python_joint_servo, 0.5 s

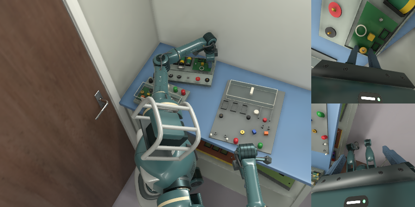R joints 117 38 -87 119 -62 96 -97, 334 -113 1103, 0 0 -100, 0 -100 0, 110. L joints 48 83 -49 68 -94 88 -26, 376 641 907, -1 0 -100, 15 99 0, 30. Torso joints 378. Base. Camera 93 -585 2477, -4 55 -84, 98 -15 -15
right.servo_j([2.035, 0.670, -1.523, 2.075, -1.087, 1.680, -1.699])
right.gripper.move(0.110)
left.servo_j([0.841, 1.456, -0.859, 1.187, -1.638, 1.535, -0.447])
left.gripper.move(0.030)
torso.move(0.378)
base.move(0.000, 0.000, 0.000)

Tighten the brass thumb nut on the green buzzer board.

left.servo_j([0.841, 1.456, -0.859, 1.187, -1.638, 1.535, -0.442])
left.gripper.move(0.015)
